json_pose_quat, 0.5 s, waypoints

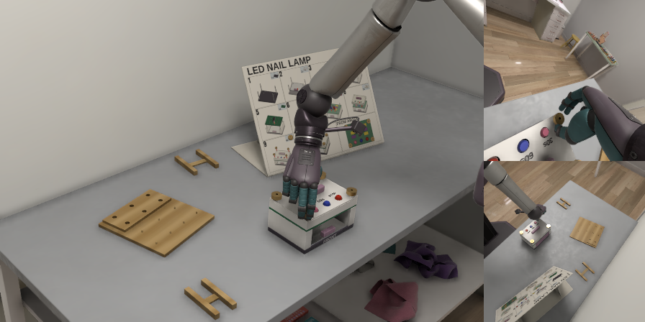R 460 233 115, 1 1 -100, -59 81 1, 27, tips 15 26 124, 23 68 125, 7 68 126, -10 40 66, -21 40 59. Base. Camera -275 1161 891, 62 -61 -49, -69 -73 3
{"arm": {"position": [0.460, 0.233, 0.115], "rotation": [0.006, -0.309, 0.951, 0.005], "gripper": 0.027, "thumb": [0.015, 0.026, 0.124], "index": [0.023, 0.068, 0.125], "middle": [0.007, 0.068, 0.126], "ring": [-0.010, 0.040, 0.066], "little": [-0.021, 0.040, 0.059]}, "base": [0.000, 0.000, 0.000]}

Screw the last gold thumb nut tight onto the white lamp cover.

{"arm": {"position": [0.459, 0.230, 0.110], "rotation": [-0.001, -0.437, 0.899, 0.000], "gripper": 0.015, "thumb": [0.015, 0.034, 0.123], "index": [0.023, 0.062, 0.125], "middle": [0.007, 0.060, 0.124], "ring": [-0.010, 0.040, 0.064], "little": [-0.021, 0.040, 0.058]}}
